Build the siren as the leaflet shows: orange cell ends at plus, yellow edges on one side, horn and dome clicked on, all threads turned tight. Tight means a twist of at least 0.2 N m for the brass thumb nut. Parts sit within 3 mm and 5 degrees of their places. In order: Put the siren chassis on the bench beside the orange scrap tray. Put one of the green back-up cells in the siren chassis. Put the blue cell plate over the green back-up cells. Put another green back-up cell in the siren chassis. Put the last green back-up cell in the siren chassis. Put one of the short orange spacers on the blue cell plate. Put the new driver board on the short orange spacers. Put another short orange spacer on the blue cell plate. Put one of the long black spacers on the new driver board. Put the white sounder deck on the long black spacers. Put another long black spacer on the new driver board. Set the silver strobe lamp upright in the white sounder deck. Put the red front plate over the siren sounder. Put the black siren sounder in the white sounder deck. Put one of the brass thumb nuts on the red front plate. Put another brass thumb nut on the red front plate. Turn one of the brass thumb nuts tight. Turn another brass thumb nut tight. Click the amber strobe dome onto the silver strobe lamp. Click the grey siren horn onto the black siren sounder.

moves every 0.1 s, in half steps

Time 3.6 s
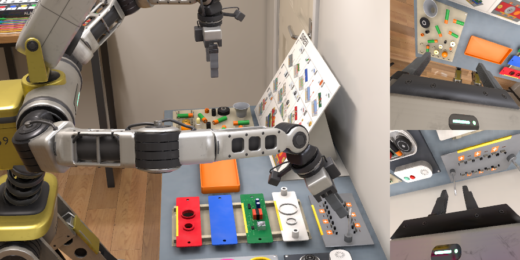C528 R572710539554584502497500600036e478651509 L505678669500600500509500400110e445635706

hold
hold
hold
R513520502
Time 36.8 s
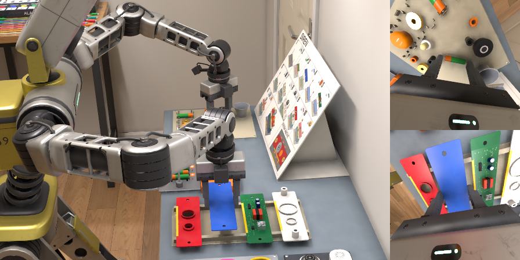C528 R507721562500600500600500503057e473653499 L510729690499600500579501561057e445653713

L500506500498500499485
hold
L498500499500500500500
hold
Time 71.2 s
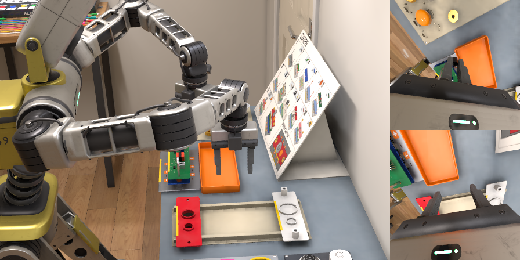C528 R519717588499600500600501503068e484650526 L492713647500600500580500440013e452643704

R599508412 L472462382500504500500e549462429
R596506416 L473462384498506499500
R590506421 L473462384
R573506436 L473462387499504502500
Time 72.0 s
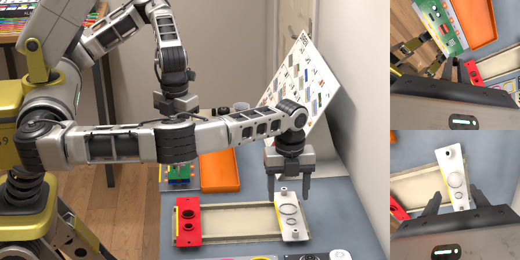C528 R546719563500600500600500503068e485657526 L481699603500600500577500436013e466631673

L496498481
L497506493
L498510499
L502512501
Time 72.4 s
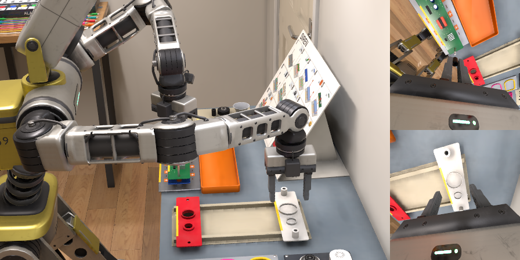C528 R547719563500600500600500503068e485657526 L481699601500600500577499436013e467631671

L502512501
L500508500
L500504500
L500502500
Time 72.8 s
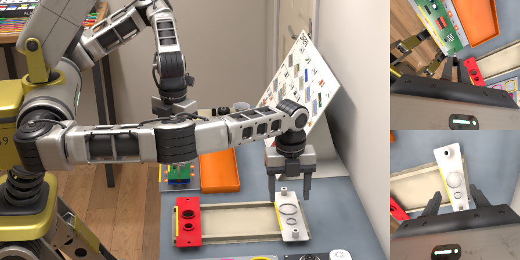C528 R547719563500600500600500503068e485657526 L481701601500600500577499436013e467632670

hold
hold
hold
L500510500501500503500
L500522500
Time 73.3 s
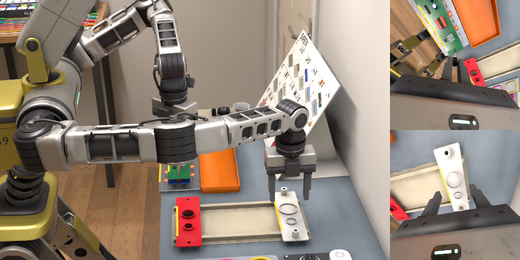C528 R547719563500600500600500503068e485657526 L481703601499600500577501436013e467633670

L498532499
L498536499
L499536502
L500530500
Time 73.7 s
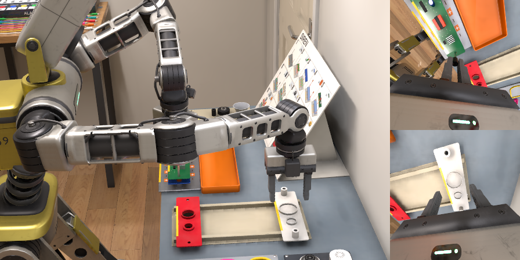C528 R547719563500600500600500503068e485657526 L481710601499600500577501436013e469636670

L500520500
L500510500499500502500
hold
hold
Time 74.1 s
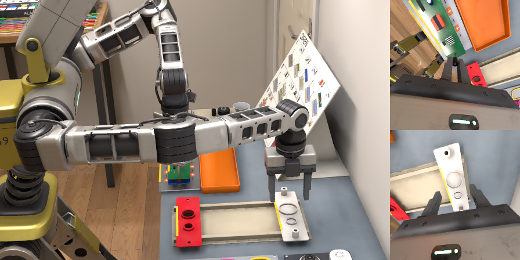C528 R547719563500600500600500503068e485657526 L481712601498600499577501436013e470638670

hold
R500510500 L500524500501500498500
R502522501 L500546500e508512488
R502540501 L500544500
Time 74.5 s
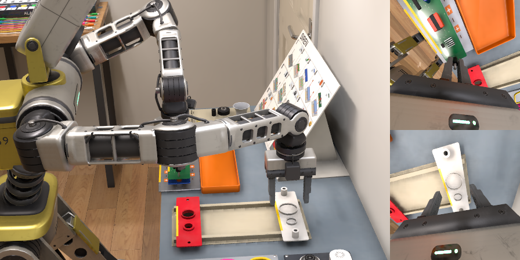C528 R547722563500600500600500503068e485658526 L481718601499600500577501436013e471639668

R500548500 L500528500499502497500
R500544500 L500514500
R500530500 L500506500500500500510
R500516500 L500502500500500500508
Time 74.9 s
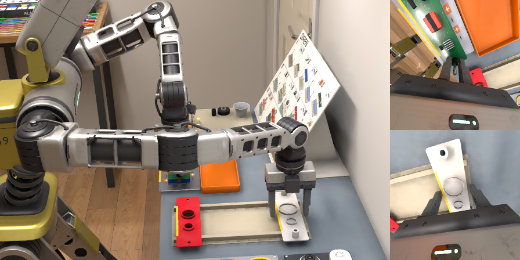C528 R547730563500600500600500503068e485662527 L481721601500600500576500435023e471640668

R500506500500500500482 L500498500500500500500
L500474500
R500496500 L500446500
R500478500 L500422500
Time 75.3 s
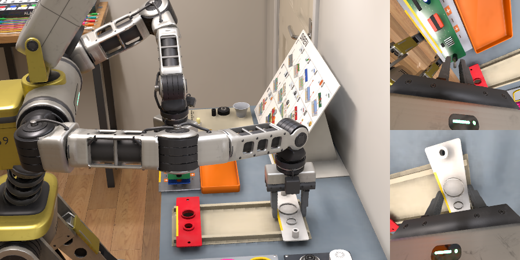C528 R547730563500600500600500503057e485663527 L481713601500600500576500435021e470638669

R499456502 L502418508
R499454502 L512450554500506500500
R500466500 L522492602500512500500
R502480501 L528518628502514501500e459520605
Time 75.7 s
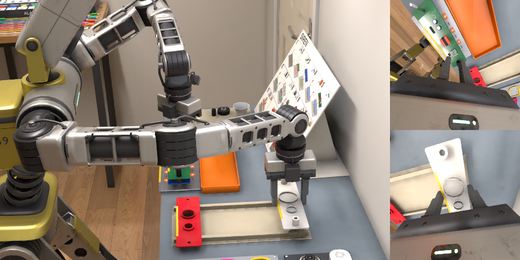C528 R547722563500600500600500503057e485659526 L484706615500600499572499431021e465635680

R502488501 L528524628502516501500e453522597
R501494498 L528524626500516500500
L528524626500514500500
L528524628500514500500
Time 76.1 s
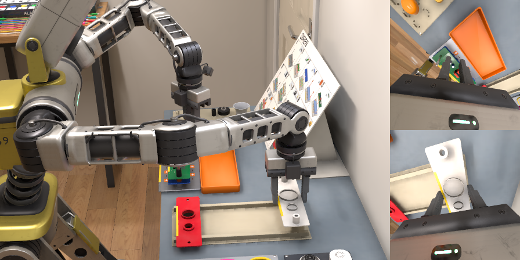C528 R547721563500600500600500503057e485658527 L491711642500600499564499424021e455642701

L530524627502516501500
L530524627502516501500e445526552
L530524627501516498500e449522543
L530522627501516498500e454524536
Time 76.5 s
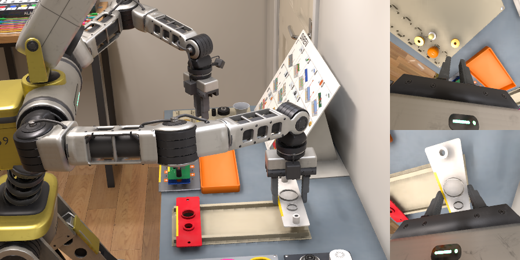C528 R547720563500600500600500503057e485658527 L497716669500600499555499417021e443648713

L527524627503514499500e461526529
L527524623502514501500e472522520
R500498500 L526520617500514500500e481518514
L522516592501512498500e490512508
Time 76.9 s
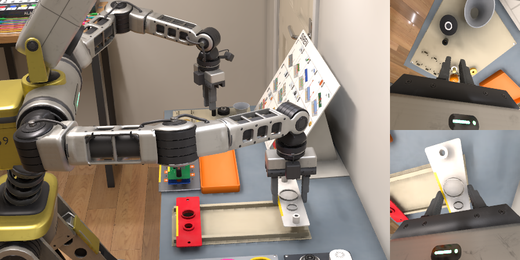C528 R547720563500600500600500503057e485658527 L503720695499600499547499412021e436653718

L515512566501510498500
L510508538
L505504521
L503500509
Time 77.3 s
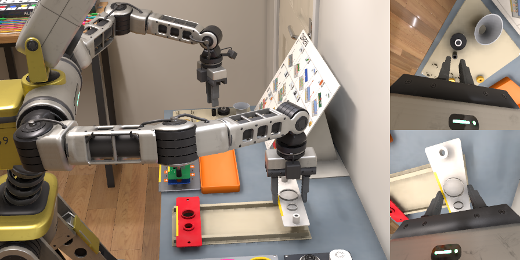C528 R547720563500600500600500503057e485658527 L505722703500600499544499410021e436654718

hold
hold
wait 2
L501510498
L502518497500502500500
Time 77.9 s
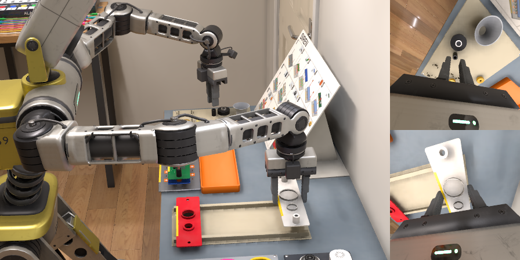C528 R547720563500600500600500503057e485658527 L505722703500600499544499410021e436655718

L501528498
L500530500
L500526500
L500518500
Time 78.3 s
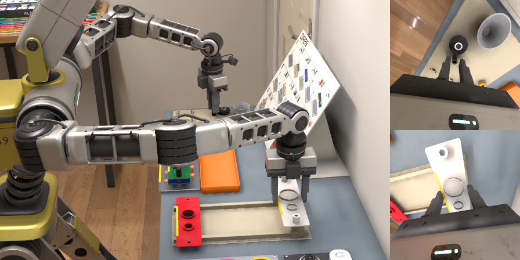C528 R547720563500600500600500503057e485658527 L505728703500600499543500410021e437657718

L500510500
L500504500500500500487
hold
L500500500
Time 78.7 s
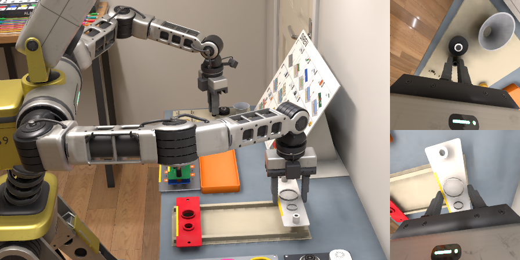C528 R547720563500600500600500503057e485658527 L505730703500600499543500410013e437657718

hold
L498496496
L490474476500502500500
L479450452500506500500
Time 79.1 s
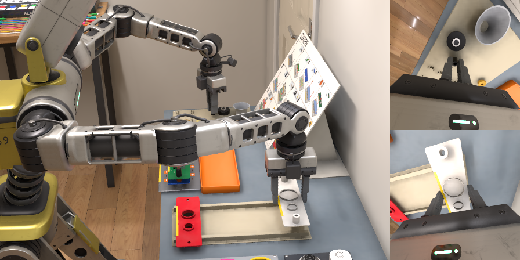C528 R547720563500600500600500503057e485658527 L504726699500600499542499409013e437656718

L467442421500512500500
L458446399500516500500e494472498
L455448389500518500500
L453448388499516502500
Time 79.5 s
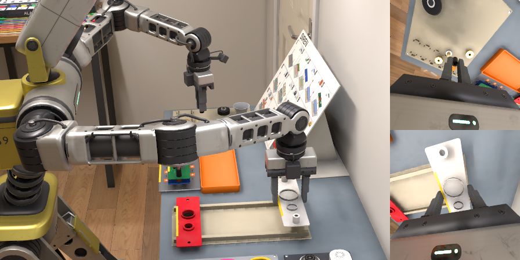C528 R547720563500600500600500503057e485658527 L495714678501600500531500405013e435651718

L453448388499516502500
L453448388499516502500
L454448391499518502500e534458468
L456452397499516502500e536454462
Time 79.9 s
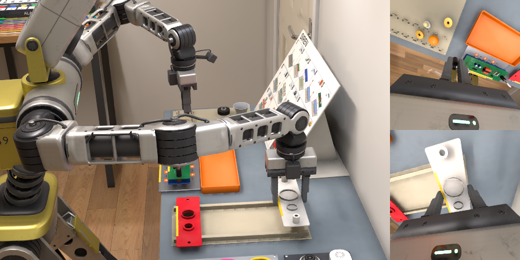C528 R547721563500600500600500503057e485658527 L485703655500600500519500402013e440644713

L465462416499512502500
L476476440499508502500
L486488464500506500500
L492496480
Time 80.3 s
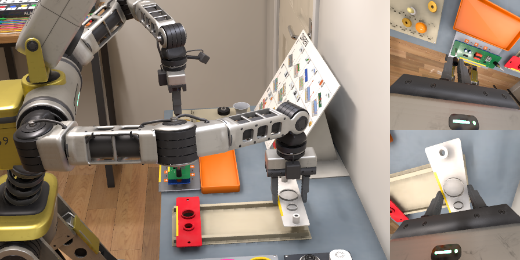C528 R547720563500600500600500503057e485658527 L480699644500600500514500401013e446638707

L497504491
L499510497497500501500
L500512500
L500510500
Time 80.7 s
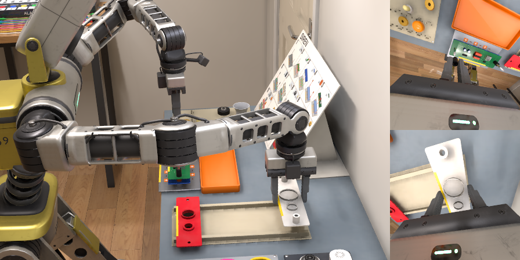C528 R547720563500600500600500503057e485658527 L479700643500600499513499401013e446639707

L500508500
L500506500
hold
hold
hold
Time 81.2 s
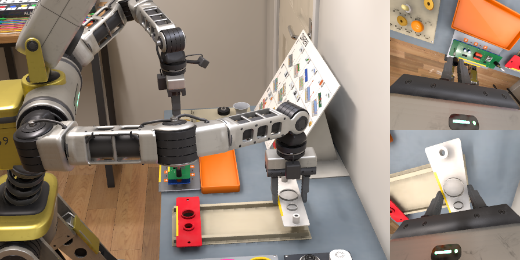C528 R547720563500600500600500503057e485658527 L479701643500600499514499401013e447640707

L501506503
L501510503
L499514502
L499514502
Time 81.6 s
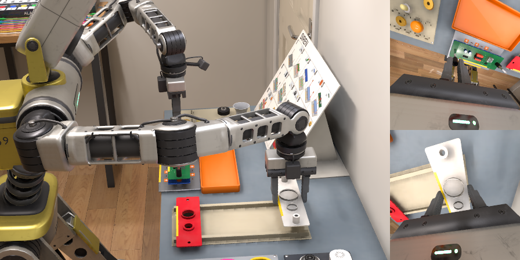C528 R547720563500600500600500503057e485658527 L479704643500600499514499401013e447640707

L500524500
L500534500
L498536499
L500530500498500499500
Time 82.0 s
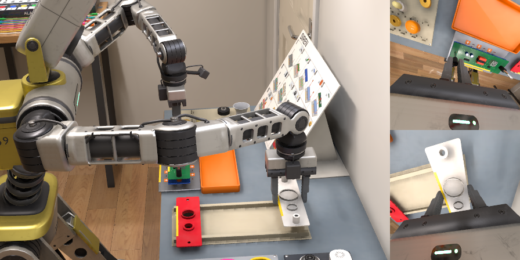C528 R547720563500600500600500503057e485658527 L479710643500600499513499401013e448643708

L500518500
L500508500
hold
hold
hold
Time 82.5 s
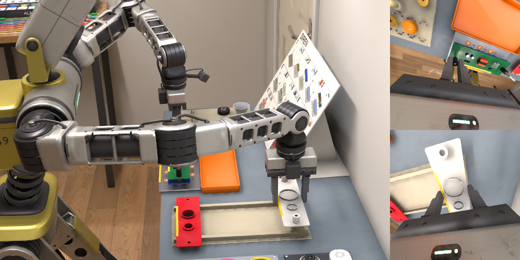C528 R547720563500600500600500503057e485658527 L479712643500600499514499401013e448644708

L500524500e506502495
L500546500502500501500
L500544500
R495500504 L500528500
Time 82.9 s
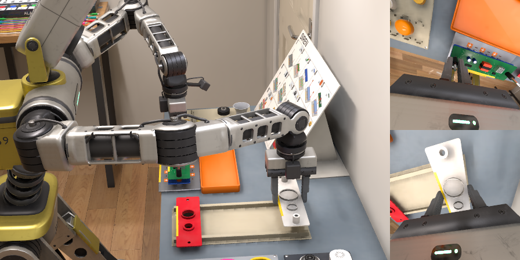C528 R547720563500600500600500503057e485658527 L479719643499600499513500401013e450646707

R473494522 L499514502
R448486544 L500506500501500498510
R427482564 L500502500500500500508
R415482575e495470497 L500496500
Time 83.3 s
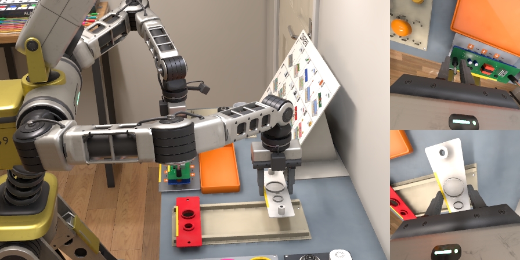C528 R537718572501600500600499503057e484655524 L479721643500600500513500401022e451647707

R410480579e497468508 L500470500500500500500
R410478579 L500442500
R410478579 L500416500
R409480580 L503412509
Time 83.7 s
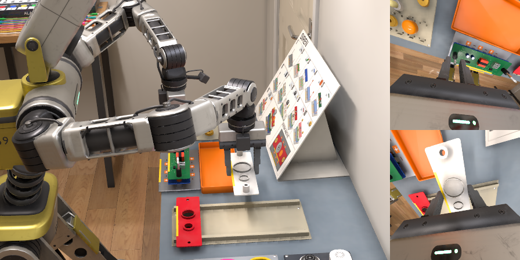C528 R519714589501600500600499503057e483648526 L479710643500600500513500401021e448643707

R410480579 L517450550e461490525
R410480579 L532500595e450520541
R411480580 L537536615e447536546
R411480580 L537550612500500500507
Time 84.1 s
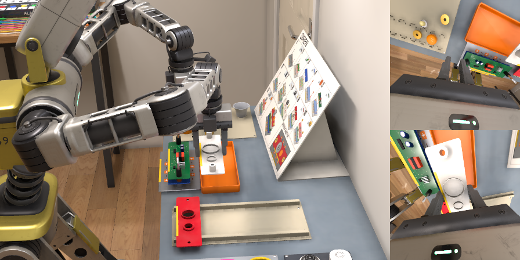C528 R500710606500600500600500503057e484644536 L485707660500600499514499401021e439645715

R415480575 L536554607
R422482568 L535552601
R439488553 L527542581
R458492537 L518532556
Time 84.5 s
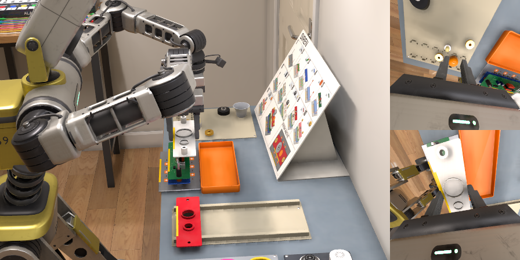C528 R483706620500600499600500503057e482640549 L492717680500600499514499401028e433653720

R475496522 L511520530
R487498513 L507512515
R495504504 L503506507
R500510500
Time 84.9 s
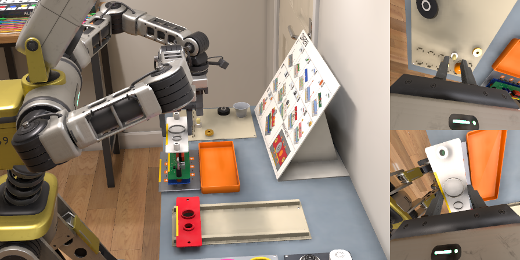C528 R480706624500600500600500503057e482640552 L494720685500600499513499401028e432654720

R500514500
R500512500
R500508500
R500504500
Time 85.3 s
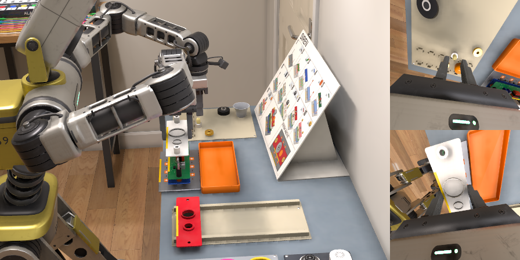C528 R480708624500600500600500503057e482641553 L494720685500600500513500401028e432654720

hold
hold
R500500500
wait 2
R500504500
R500510500e499498502
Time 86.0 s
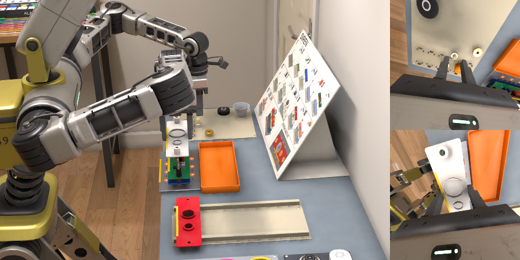C528 R480709624500600500600500503057e482642553 L494720685500600500513500401028e432654720

R500520500
R500526500
R500526500
R500522500
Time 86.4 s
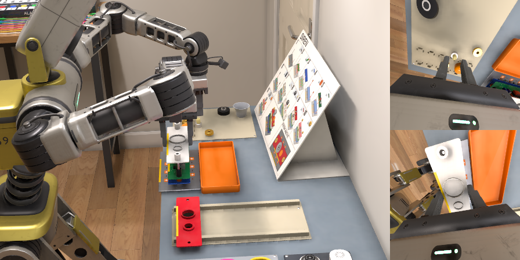C528 R480714624500600500600500503057e483643553 L494720685500600500513500401028e432654720

R500514500
R500508500
hold
hold
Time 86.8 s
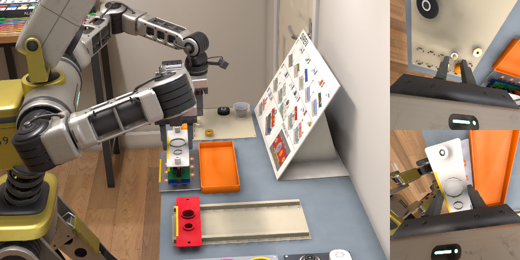C528 R480716624500600500600500503057e483644554 L494720685500600500513500401028e432654720

hold
R500510500 L500528500
R500522500 L500552500
R500520500 L500552500e509508497
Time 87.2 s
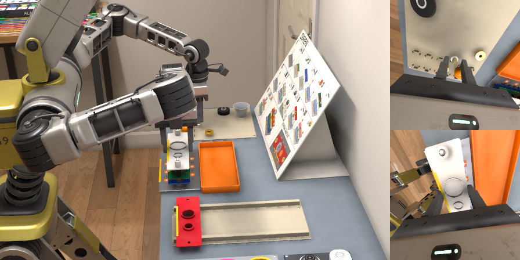C528 R480719624500600500600500503057e483645554 L494727685500600500514500401028e433656720

R500508500500500500511 L502532501
L500516500
R501498498 L500508500500500500484
R500480500
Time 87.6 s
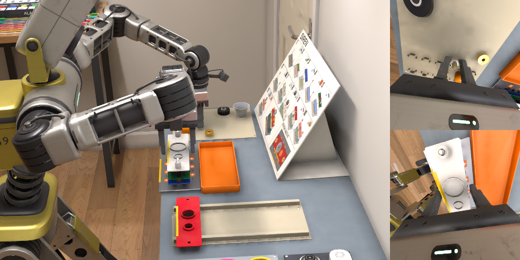C528 R480719624500600500600500503068e483646554 L494730685500600500514500401019e434656720

R501464491 L500498500
R507470447 L500480500
R514488398 L500460493
R518500372 L493446454500500500493
